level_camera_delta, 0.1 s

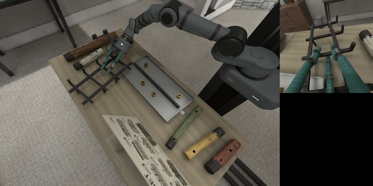R -173 644 535, -53 53 -66, -84 -42 34, 40. Base. Camera 714, 3 86 51, 100 -4 0

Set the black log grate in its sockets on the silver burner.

R500500500500500500460 B500500500
